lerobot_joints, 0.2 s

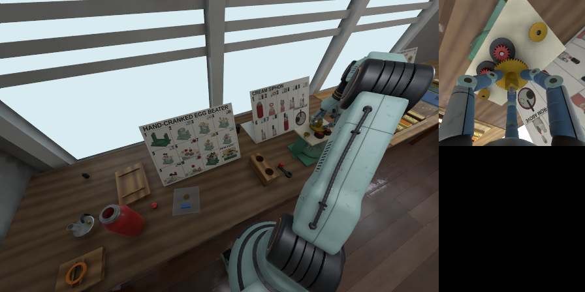R joints 58 41 68 6 69 -68, 334 -520 173, 3 1 -100, 99 14 3, 36, tips 0 -26 146, 22 13 146, -23 13 146. Torso joints 318. Base. Head -25 50. Camera 38 177 666, 58 -27 -76, -42 -91 0
{"j1.pos": 58.4, "j2.pos": 41.0, "j3.pos": 67.7, "j4.pos": 5.8, "j5.pos": 68.8, "j6.pos": -68.4, "grip.pos": 25, "thumb_x.pos": 0.0, "thumb_y.pos": -26.0, "thumb_z.pos": 146.0, "index_x.pos": 22.5, "index_y.pos": 12.8, "index_z.pos": 146.3, "middle_x.pos": -22.8, "middle_y.pos": 13.1, "middle_z.pos": 146.5, "t1.pos": 318.0, "forward.pos": 0.0, "left.pos": 0.0, "turn_left.pos": 0.0, "pan.pos": -25.0, "tilt.pos": 49.9}

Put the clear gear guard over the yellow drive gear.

{"j1.pos": 58.5, "j2.pos": 39.8, "j3.pos": 65.7, "j4.pos": 5.7, "j5.pos": 72.0, "j6.pos": -68.1, "grip.pos": 25, "thumb_x.pos": 0.0, "thumb_y.pos": -25.9, "thumb_z.pos": 146.0, "index_x.pos": 23.0, "index_y.pos": 13.3, "index_z.pos": 146.0, "middle_x.pos": -22.5, "middle_y.pos": 13.1, "middle_z.pos": 146.5, "t1.pos": 318.0, "forward.pos": 0.0, "left.pos": 0.1, "turn_left.pos": 0.0, "pan.pos": -24.9, "tilt.pos": 50.0}
